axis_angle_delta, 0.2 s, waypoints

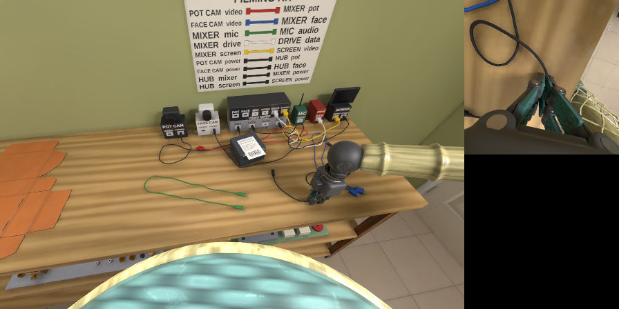R 472 -279 27, 0 0 -100, -98 -20 0, 3. Base. Head 3 48. Camera 129 3 634, 67 3 -75, 5 -100 0

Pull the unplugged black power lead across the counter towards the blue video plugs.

position: 0.0 0.0 0.0; gripper: 0.0
base: 0.0 0.0 0.0
